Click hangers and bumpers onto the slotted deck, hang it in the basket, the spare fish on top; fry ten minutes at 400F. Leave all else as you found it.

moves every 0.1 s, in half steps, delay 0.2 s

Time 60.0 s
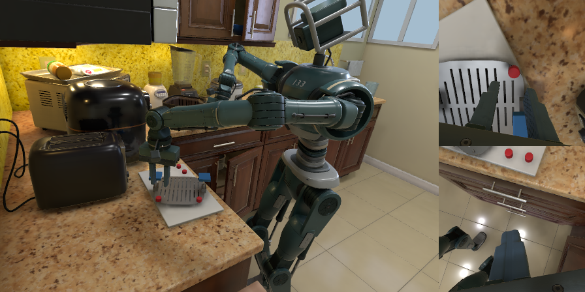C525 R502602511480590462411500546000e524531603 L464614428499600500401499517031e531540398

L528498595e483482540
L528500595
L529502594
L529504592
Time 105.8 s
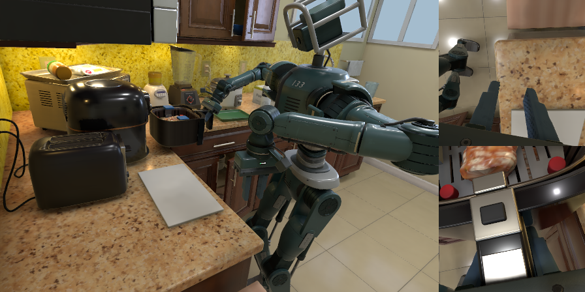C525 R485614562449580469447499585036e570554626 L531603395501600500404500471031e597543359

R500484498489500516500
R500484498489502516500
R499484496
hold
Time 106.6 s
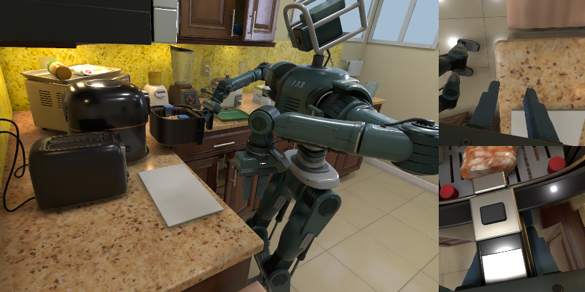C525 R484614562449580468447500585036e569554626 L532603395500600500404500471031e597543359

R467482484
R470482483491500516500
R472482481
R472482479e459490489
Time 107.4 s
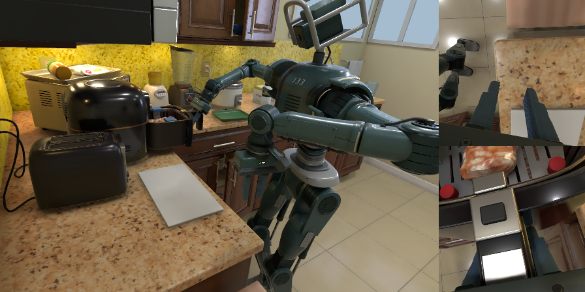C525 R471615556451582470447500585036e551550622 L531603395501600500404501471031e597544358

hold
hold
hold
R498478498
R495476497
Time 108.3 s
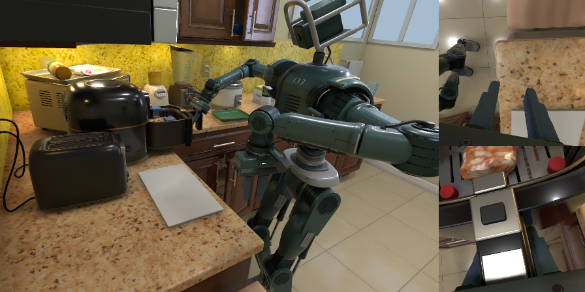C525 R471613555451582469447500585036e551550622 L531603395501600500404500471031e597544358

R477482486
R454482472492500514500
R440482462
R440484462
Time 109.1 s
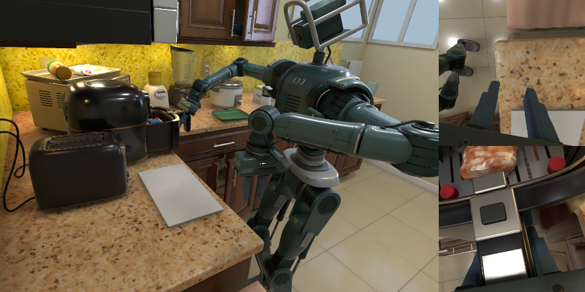C525 R454614545452582470447500585036e532549612 L531603395500600500404500471031e597544358

R432482460
R434482461492500514500
R437484465
R443486468e456496447 Le500498500
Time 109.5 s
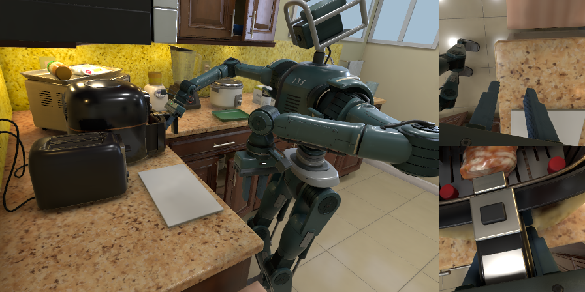C525 R440614536452583470447500585036e519549602 L531603395500600500404500471031e597544358

R457486475e465496456 Le500496500
R468486483492500512500e476506468 Le500496500
R476488490494500511500e483512475 Le500498498
R478488492494502511500e483510475 Le500498500
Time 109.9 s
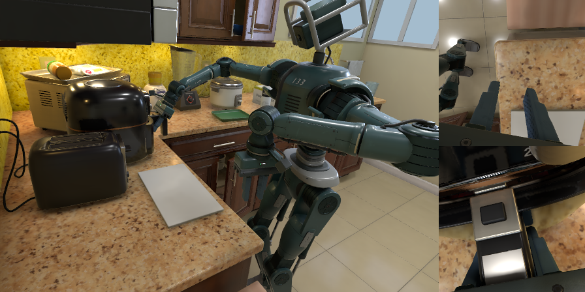C525 R431614530452583470446500584036e512548593 L531603394501600500404500471031e597544358

R480486489496502509500e483508473 Le500496500
R478486490e483506475 Le500506498
R477486488e485500474
Re486502478
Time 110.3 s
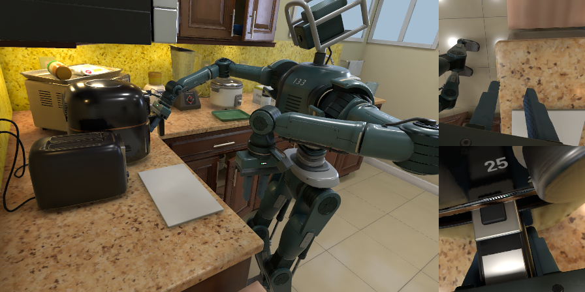C525 R429614529452582470447500585036e510549591 L532602395500600500404500471031e597544359

Re486504480
Re486504478
Re486504478
Re486504478
R477486488e485504476
R475486486e482508469
R473486485497502505500e480508467 Le500500498
R473486485e480504469
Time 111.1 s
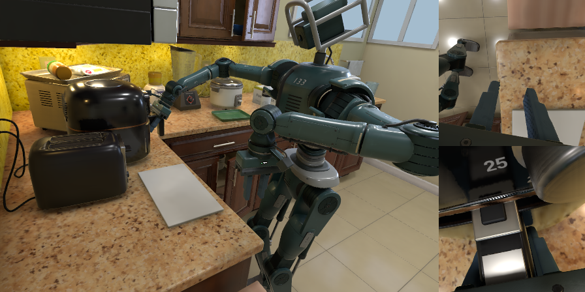C525 R429614529452582470447500585036e510548591 L532602395500600500404500471031e597544358

Re484500470
hold
hold
hold
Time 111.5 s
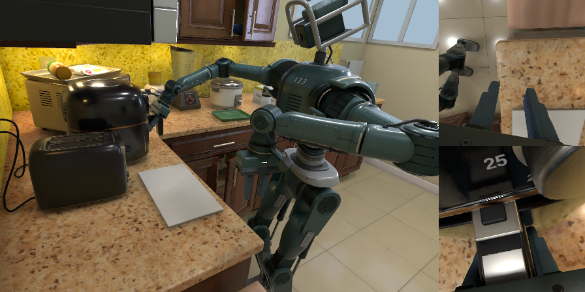C525 R427613529451582470448499585036e510548590 L532602395500600500404500471031e597544358

R476490482498500502500
R474490480
R474492480498500502500
hold
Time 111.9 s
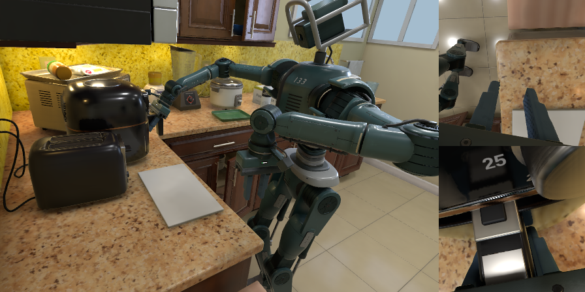C525 R427613529451582470447500585036e510548590 L532602395500600500404500471031e597544358

hold
hold
R497486496
R495488495
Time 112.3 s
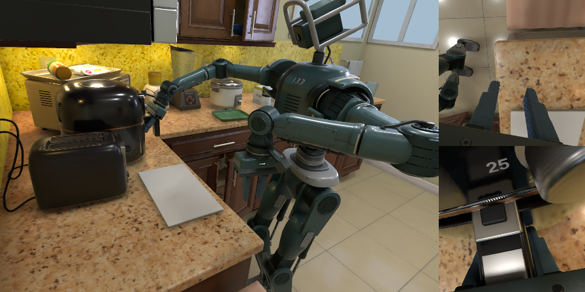C525 R424614526452583471447500585036e508549587 L531603394500600500404500471031e597544358

hold
R495488497
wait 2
R493488495
R491488494
hold
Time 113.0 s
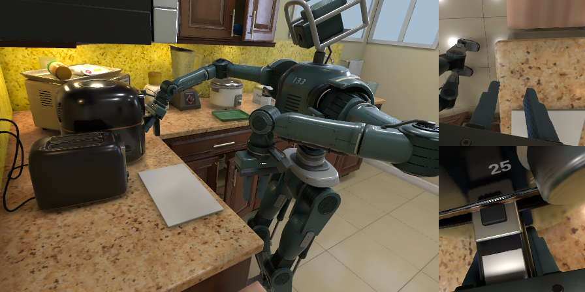C525 R424614526453583471447500585036e508549586 L532603395500600500404500471031e597544358

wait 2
R492488489 B501500499
R492488481497498505500 B501499497
R493488473 B502498494
R496488466497496507500 B503497491
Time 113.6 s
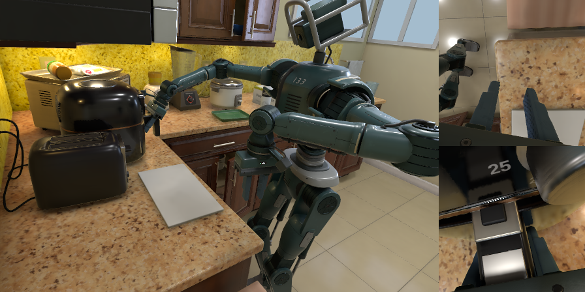C525 R424614526453583471447500585036e507549586 L531603395500600500404500471031e596544359

R499488462497494507500 B503497488
R500488455497494507500 B504496486
R501488449497492507500 B505496484
R502488445497492507500 B505495483
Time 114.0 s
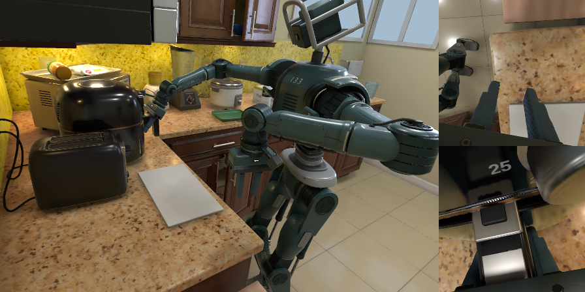C525 R423614526452583471448500585036e507549586 L526603398500600500403500475031e590544360

R501488439497490507500 B505495481
R502488435497490507500 B506494480
R503488430497490507500 B507494478
R505488426497488507500 B507494477
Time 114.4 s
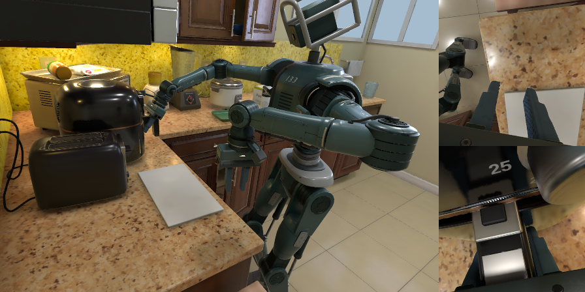C525 R423614526452583471448500585036e506550587 L518603404500600500402500480031e580544362

R504488424497488507500 B507494477
R504488424497488507500 B507493477
R504488424497488507500 B507493477
R502488424497488507500 B506494477
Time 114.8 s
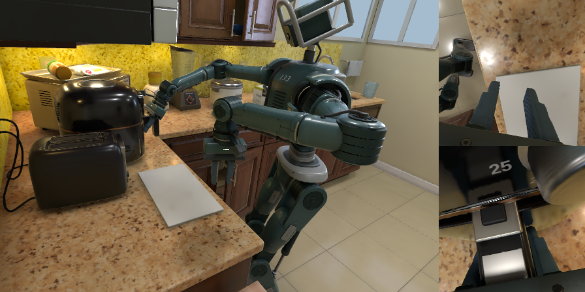C525 R423614526452583471447500585036e505550588 L508603413500600500401500487031e567544366

R503488426497490507500 B506494478
R503488428497490507500 B506494479
R504488432497490507500 B506494480
R503488436497490507500 B506495481
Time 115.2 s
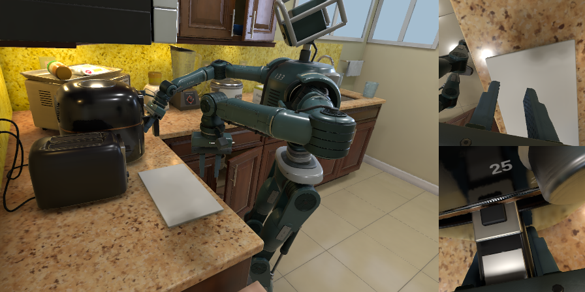C525 R423614525452583471448500585036e505551589 L500603421500600500400500494031e555544371

R502488443497490507500 B506495483
R500488447497492507500 B505496485
R500488453497492507500 B504496487
R497488460 B503497489
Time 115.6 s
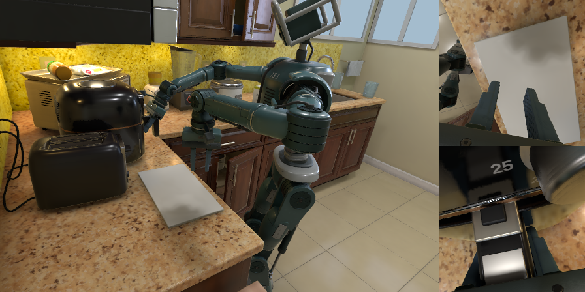C525 R423614525452583471447500585036e505551589 L493603428500600500400500499031e546544375

R496488468497494507500 B502498491
R496488476 B501499494
R495488485 B501499497
hold
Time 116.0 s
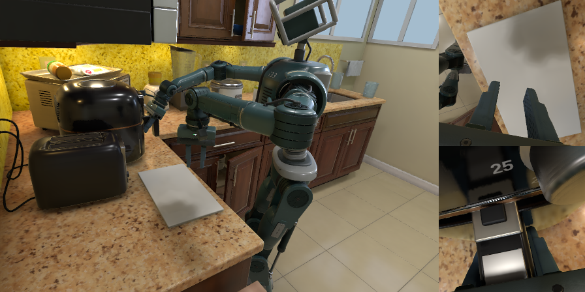C525 R423614525453583470447500585036e505552589 L490603432500600500400500502031e542544377

hold
hold
R502490500492500514500 L487472506495510505500
L472442515488520510500
L466422523482526513500
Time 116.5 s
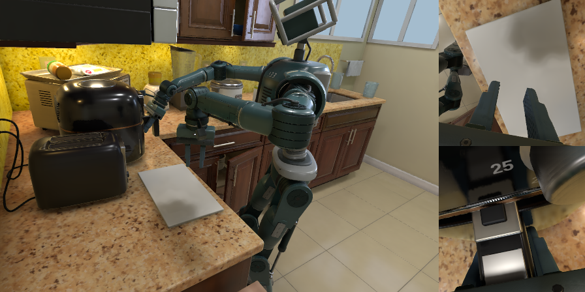C525 R423614525452583470447500585036e506552590 L490602432500600499400500503031e540543378

L464418525482528515500
L462416525482528515500
L462416523482528513500e461450532
L462414525482528513500e465448533
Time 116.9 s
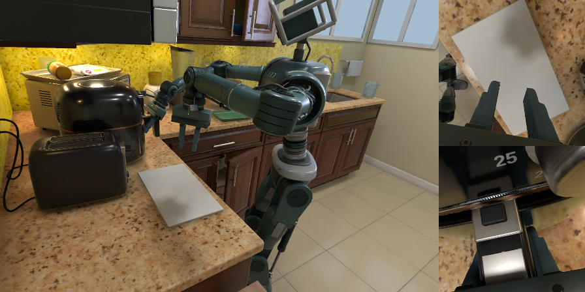C525 R424614525452582470447500585036e506552590 L481586437488599488403491523031e530535383

L462416525482530515500e472450534
L462420527482530515500
L458424528482528515500
L452432535482528515500
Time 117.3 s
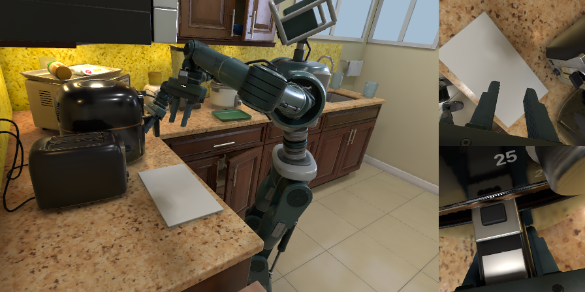C525 R424614525452582470447500585036e506552590 L472568442475595479412486545031e524524390

L446442540482528515500
L436456550484526515500
L425466558484526515500
L421480565484524513500
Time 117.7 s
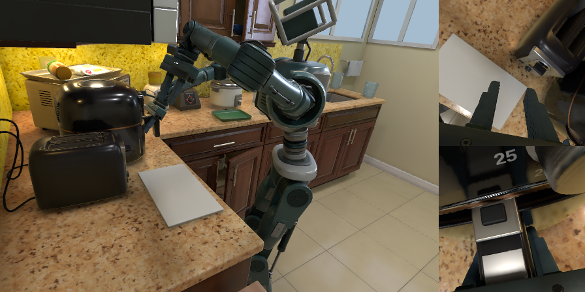C525 R424614525452582470447500585036e506552590 L460554450460588474425484564031e516516400

L419490568486522513500e456482571
L419496568486524513500e460486570
L419496568486524513500
L419496568486522513500
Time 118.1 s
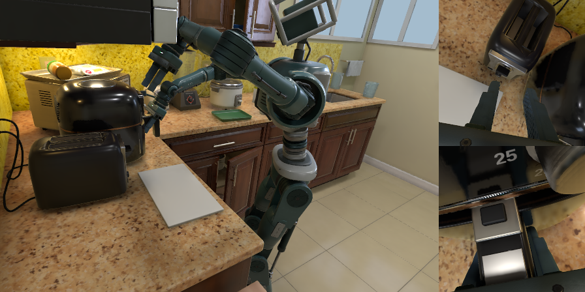C525 R424614525452582470447500585036e506552590 L442551464448581473439486578031e507512415

L419498568486522513500
L417496568488524512500
L417496568488524512500
L419498568488522512500
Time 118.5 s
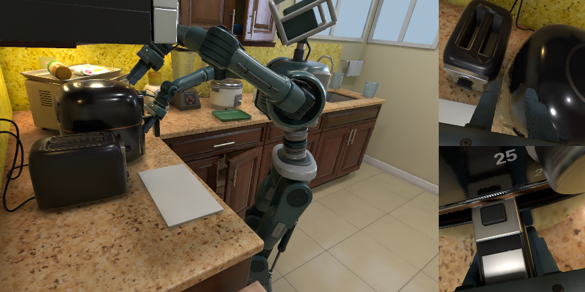C525 R424614525452582470447500585036e506551590 L424550479437573475455491589031e499514432

L419500568488520512500
L420506561488522512500
L424514553488522512500
L440528529492514510500
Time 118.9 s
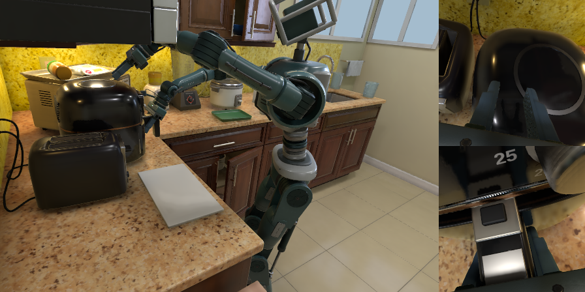C525 R424614525452582470447500585036e506551590 L405550494427566480470496595031e494519450

L461540509
L479538498
L491528498
L500522498
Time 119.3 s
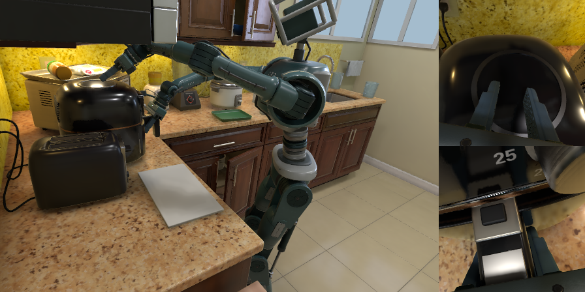C525 R424614525452582470447500585036e506551590 L394557500423561483478500598031e492526458

L502524500
L502526500
L502526500
R494488499
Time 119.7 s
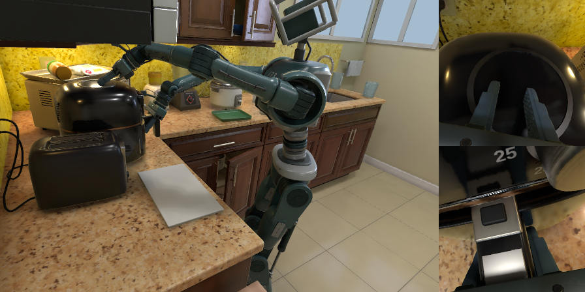C525 R424614525452583470447500585036e506552590 L393559499421559483478499598031e491527457

hold
hold
R489488498
R485488495
R482488493
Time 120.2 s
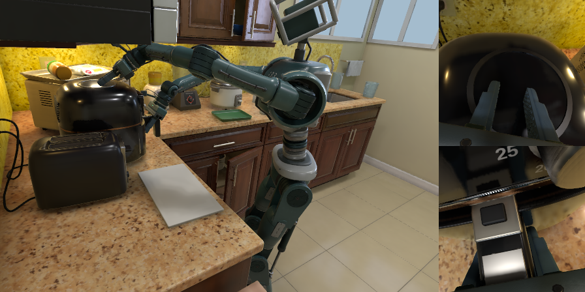C525 R425614525452583470447500585036e506552590 L393559499421559483478498598031e491527457

R483486495
R483486495
R480486493
hold
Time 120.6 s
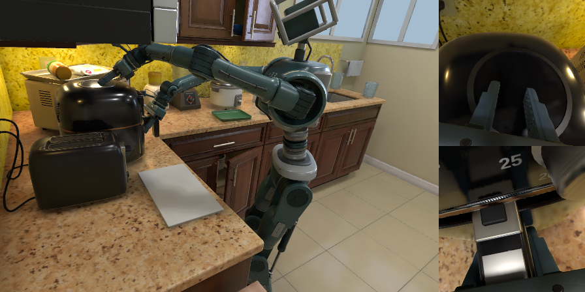C525 R424614525452582470447500585036e505552589 L393559499421559483478498598031e491527457

hold
hold
R480486493495500507500
R478486492495500505500
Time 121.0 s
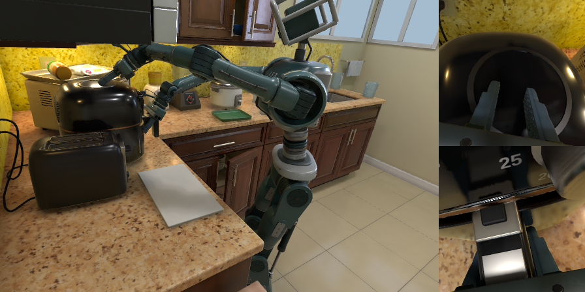C525 R423614525451582470447499585036e505552588 L394559500421559483478498598031e491527457

R476486490495502505500
R480488491497502507500
hold
hold
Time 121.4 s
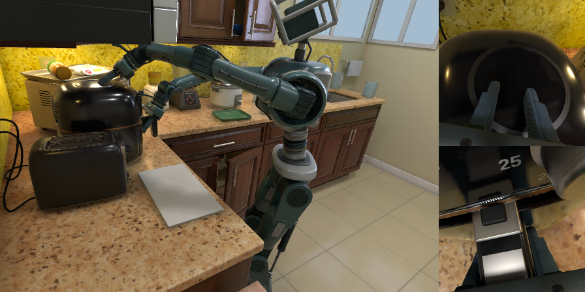C525 R421614524452583470447500585036e504553586 L393559499421559483478498598031e491527457

L502532500
L504538499
L508542499
L508544501
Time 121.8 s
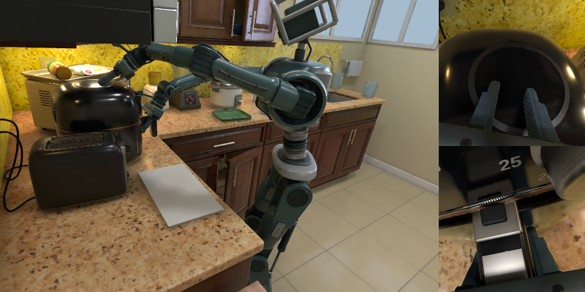C525 R421614524452583470447500585036e504553586 L394559500420558483478498598031e491527456

R486490492 L506544501
R484490493
R484492491
R482492491
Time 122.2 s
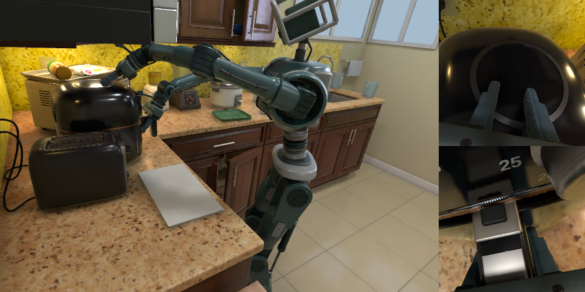C525 R421614524452583470447500585036e504553586 L396559500420557484478497598031e491526455

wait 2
R480492489
R479492488
R477492486
hold
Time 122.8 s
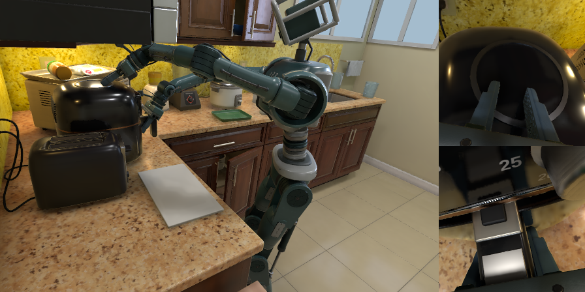C525 R421614524452583471447500585036e504553585 L396559500420557484478497598031e491526455

hold
R484492489
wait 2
R486496492494496509500
R489500496492496514500
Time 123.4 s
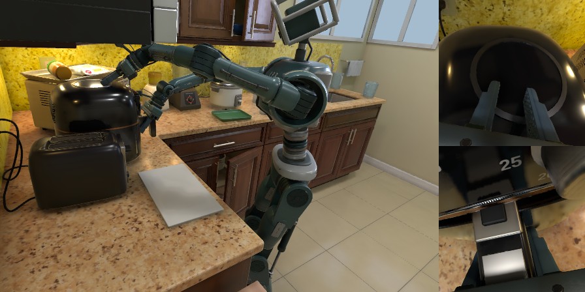C525 R420614524452583471448500585036e504553584 L396559500420557484478497598031e491526455

R487500494
R485500495
hold
hold
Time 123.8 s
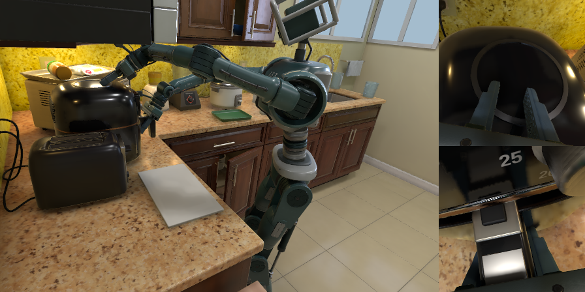C525 R420615524451581469446500584036e504554585 L395559500420557484478497598031e491526455

R485500497494500509500
hold
hold
R494494501 L500524498496500491469
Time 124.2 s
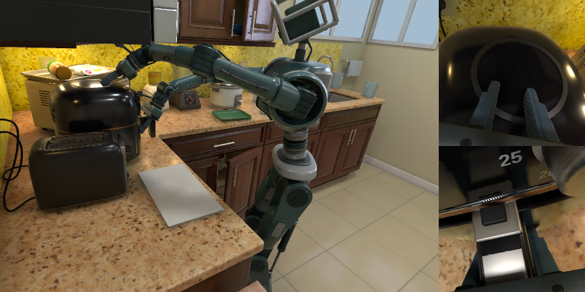C525 R420615524451581468445500584036e504555585 L396559500420557484478497598031e491526455

R501488506496500509500 L501504494
R503488506 L506484487502500491500
L510468478513500496500
R500488502 L510468468525498502500
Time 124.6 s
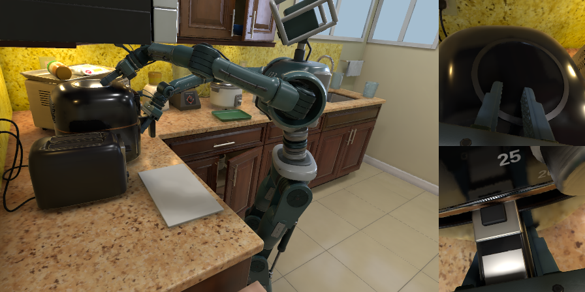C525 R420614524452582468445500584036e505553587 L395559499422560483478499598015e492525454

L507486460533496502500
L504498455537494503500
L503500451537494503500
L502502453537496503500
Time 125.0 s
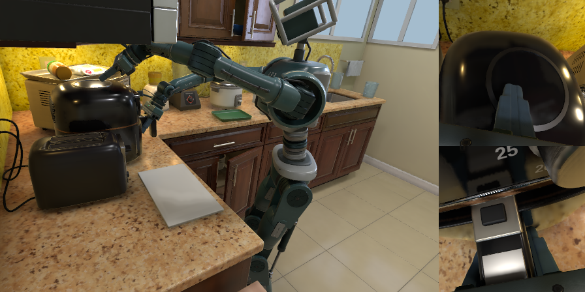C525 R421614524452582469445500584036e505553587 L396554492421562494476479595000e493523440

L500502457538496505500
L501504459538494505500
L499504460537494503500
L495506460537496503500
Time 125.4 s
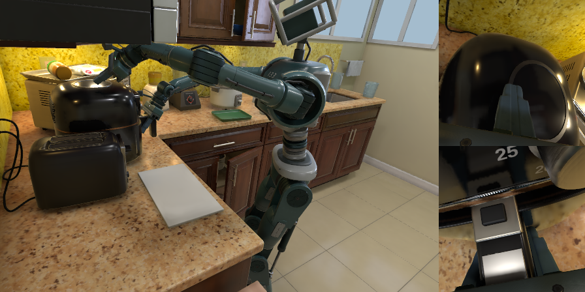C525 R421614524452582469445500584036e505553587 L396555482419559508474453584000e496527425

L491510461537496503500
L486514458538496505500
L480518455536496506500
L472520456535494504500
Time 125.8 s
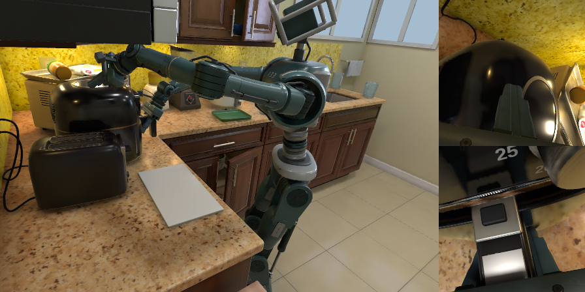C525 R421614524452582469445500584036e505553587 L394557474418553521472431566000e499534414

L466522459537494503500
L463524464538496505500e499532494
L459526467538496505500
L445528478533496504500
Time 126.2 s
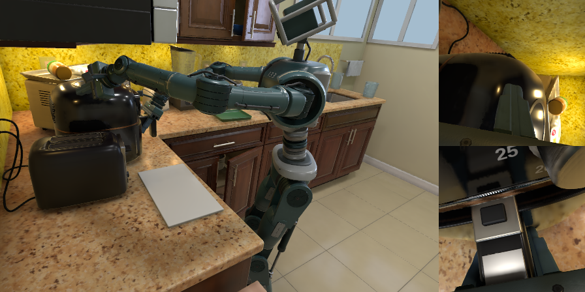C525 R421614524452582469445500584036e505553587 L387562464415544531472415544000e499542411

L431530488529496503500
L432528496521498504500
L445526502515498503500
L472516503508498501500
